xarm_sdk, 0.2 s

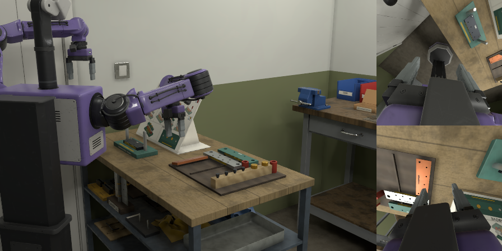R 457 -335 123, -10 -11 -99, 41 90 -14, 62. L 461 90 361, 0 0 -100, 0 -100 0, 94. Base. Camera -1212 -800 621, 94 23 -26, 23 -97 -1
right.set_servo_cartesian([457.0, -335.2, 123.3, -172.0, -2.8, 155.4])
right.set_gripper_position(558)
left.set_servo_cartesian([460.5, 89.7, 361.3, 180.0, 0.0, 0.0])
left.set_gripper_position(850)
base.move(0.0, 0.0, 0.0)

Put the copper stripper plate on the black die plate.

right.set_servo_cartesian([431.5, -389.5, 97.0, -168.9, -0.3, 138.3])
left.set_servo_cartesian([460.6, 89.7, 361.1, 180.0, 0.0, 0.1])
base.move(0.1, 0.0, 0.0)
